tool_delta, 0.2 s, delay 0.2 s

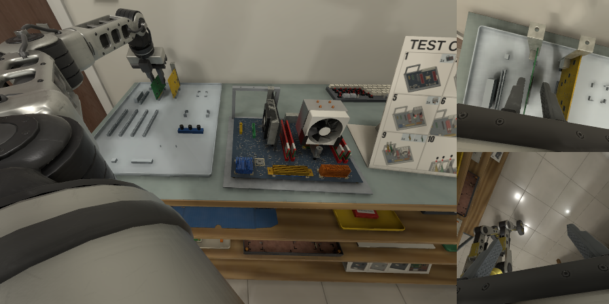R 515 102 -196, 0 100 0, 69 0 -72, 110. L -264 307 697, 1 93 38, 100 0 -3, 27. Base. Head 46 45. Camera 374, 0 70 71, 100 0 0

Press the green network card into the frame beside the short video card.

R500500500 L498500506500500500500 B500500500 E499500
